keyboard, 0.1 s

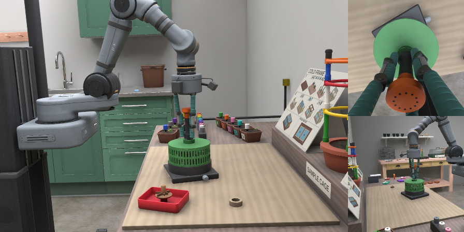R 39 279 1212, 0 100 0, 45 0 -89, 30. Base. Camera 439, -1 18 98, 100 4 0

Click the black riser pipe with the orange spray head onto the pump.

> f1 x7
